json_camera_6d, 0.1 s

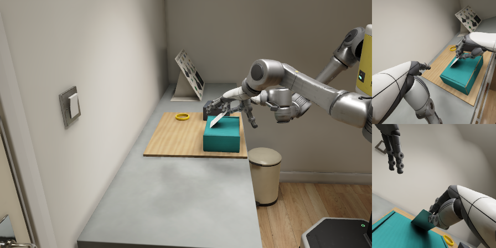R 167 -58 1307, -72 61 34, -68 -73 -12, 0, tips 17 43 134, 25 55 136, 6 57 134, -11 53 130. L 172 -17 1102, 5 85 53, 79 29 -54, 104, tips 6 32 123, 27 -140 120, 5 -157 118, -15 -141 119. Base. Camera 1449, -3 -93 -38
{"right": {"position": [0.167, -0.058, 1.307], "rotation": [-0.172, 0.314, -0.934, -0.677, -0.726, -0.119], "gripper": 0.000, "thumb": [0.017, 0.043, 0.134], "index": [0.025, 0.055, 0.136], "middle": [0.006, 0.057, 0.134], "ring": [-0.011, 0.053, 0.130]}, "left": {"position": [0.172, -0.017, 1.102], "rotation": [0.612, -0.441, 0.656, 0.789, 0.290, -0.542], "gripper": 0.104, "thumb": [0.006, 0.032, 0.123], "index": [0.027, -0.140, 0.120], "middle": [0.005, -0.157, 0.118], "ring": [-0.015, -0.141, 0.119]}, "base": [0.000, 0.000, 0.000]}

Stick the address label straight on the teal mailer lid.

{"right": {"position": [0.176, -0.048, 1.309], "rotation": [-0.172, 0.315, -0.933, -0.678, -0.725, -0.119], "gripper": 0.000, "thumb": [0.013, 0.051, 0.132], "index": [0.024, 0.050, 0.134], "middle": [0.006, 0.053, 0.133], "ring": [-0.011, 0.053, 0.130]}, "left": {"position": [0.168, -0.011, 1.121], "rotation": [0.707, -0.376, 0.599, 0.703, 0.284, -0.652], "gripper": 0.104, "thumb": [0.006, 0.032, 0.123], "index": [0.027, -0.140, 0.120], "middle": [0.005, -0.157, 0.118], "ring": [-0.015, -0.141, 0.119]}, "base": [0.000, 0.000, 0.000]}
